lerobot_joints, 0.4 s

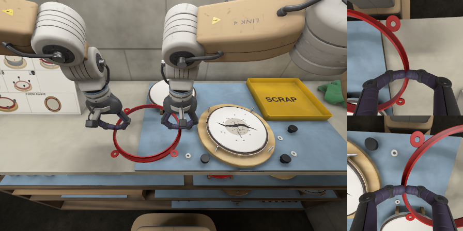R joints 115 -11 -111 74 -71 27 86, 399 -16 83, 0 0 -100, -1 100 0, 0, tips 0 -7 129, 0 7 131. L joints 121 20 -120 104 -64 21 82, 398 192 82, 0 -1 -100, 0 100 -1, 0, tips 0 8 129, 0 -6 131. Torso joints 418. Base. Head 0 49. Camera 108 1 484, 66 0 -75, 0 -100 0
{"right_j1.pos": 114.7, "right_j2.pos": -10.9, "right_j3.pos": -111.0, "right_j4.pos": 74.4, "right_j5.pos": -71.0, "right_j6.pos": 27.3, "right_j7.pos": 85.7, "right_grip.pos": 0, "right_thumb_x.pos": 0.0, "right_thumb_y.pos": -7.3, "right_thumb_z.pos": 129.5, "right_index_x.pos": 0.0, "right_index_y.pos": 6.8, "right_index_z.pos": 130.8, "left_j1.pos": 121.2, "left_j2.pos": 20.2, "left_j3.pos": -120.1, "left_j4.pos": 103.6, "left_j5.pos": -64.4, "left_j6.pos": 21.4, "left_j7.pos": 81.6, "left_grip.pos": 0, "left_thumb_x.pos": 0.0, "left_thumb_y.pos": 7.9, "left_thumb_z.pos": 129.4, "left_index_x.pos": 0.0, "left_index_y.pos": -6.2, "left_index_z.pos": 130.9, "t1.pos": 418.1, "forward.pos": 0.0, "left.pos": 0.0, "turn_left.pos": 0.0, "pan.pos": 0.1, "tilt.pos": 48.7}

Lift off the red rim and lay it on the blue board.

{"right_j1.pos": 109.3, "right_j2.pos": -11.2, "right_j3.pos": -113.0, "right_j4.pos": 74.3, "right_j5.pos": -68.6, "right_j6.pos": 22.4, "right_j7.pos": 86.2, "right_grip.pos": 0, "right_thumb_x.pos": 0.0, "right_thumb_y.pos": 8.1, "right_thumb_z.pos": 116.6, "right_index_x.pos": 0.0, "right_index_y.pos": -20.2, "right_index_z.pos": 106.8, "left_j1.pos": 115.5, "left_j2.pos": 19.3, "left_j3.pos": -121.5, "left_j4.pos": 102.9, "left_j5.pos": -62.2, "left_j6.pos": 15.9, "left_j7.pos": 81.7, "left_grip.pos": 0, "left_thumb_x.pos": 0.0, "left_thumb_y.pos": -7.6, "left_thumb_z.pos": 116.5, "left_index_x.pos": 0.0, "left_index_y.pos": 20.8, "left_index_z.pos": 108.5, "t1.pos": 418.1, "forward.pos": 0.0, "left.pos": 0.0, "turn_left.pos": 0.0, "pan.pos": 0.2, "tilt.pos": 48.8}
